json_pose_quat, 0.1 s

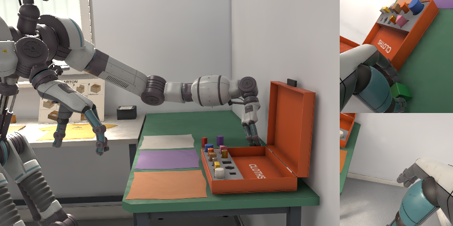R 538 -297 223, 0 0 -100, 100 1 0, 119, tips 21 -14 152, 30 130 154, 6 130 155. L 826 488 43, 27 3 -96, -13 99 -1, 33, tips 22 -31 153, 30 -84 155, 6 -84 154. Camera 1138 -1027 461, -41 89 -18, 91 42 -4
{"right": {"position": [0.538, -0.297, 0.223], "rotation": [0.001, -0.704, -0.710, 0.001], "gripper": 0.119, "thumb": [0.021, -0.014, 0.152], "index": [0.030, 0.130, 0.154], "middle": [0.006, 0.130, 0.155]}, "left": {"position": [0.826, 0.488, 0.043], "rotation": [0.138, -0.064, 0.988, 0.005], "gripper": 0.033, "thumb": [0.022, -0.031, 0.153], "index": [0.030, -0.084, 0.155], "middle": [0.006, -0.084, 0.154]}}

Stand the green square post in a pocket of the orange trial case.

{"left": {"gripper": 0.026, "thumb": [0.022, -0.033, 0.153], "index": [0.030, -0.079, 0.155], "middle": [0.006, -0.079, 0.154]}}
